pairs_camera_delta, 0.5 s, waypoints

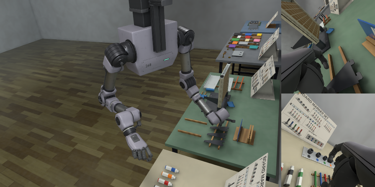R 12 325 1059, 14 97 22, 55 11 -83, 29, tips 15 16 109, 24 77 109, 5 44 74, -11 40 66, -27 37 60. L 585 236 1629, 0 79 61, -30 58 -76, 29, tips 16 -16 108, 24 -77 110, 5 -43 75, -11 -40 66, -27 -38 60. Base. Camera 1095, -10 -87 -49

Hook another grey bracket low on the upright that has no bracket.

R: position x=+0 y=+0 z=+0 grip=-1 thumb thumb_x=+0 thumb_y=+0 thumb_z=+0 index index_x=+0 index_y=+0 index_z=+1 middle middle_x=+0 middle_y=+0 middle_z=+0 ring ring_x=+0 ring_y=+0 ring_z=+0 little little_x=+0 little_y=+0 little_z=+0 | L: position x=+1 y=+5 z=-1 rotation rx=-6.2 ry=-0.8 rz=-8.1 grip=+1 thumb thumb_x=+0 thumb_y=+0 thumb_z=+0 middle middle_x=+0 middle_y=+0 middle_z=+0 ring ring_x=+0 ring_y=+0 ring_z=+0 little little_x=+0 little_y=+0 little_z=+0 | base forward=+0 left=+0 turn_left=+0.0
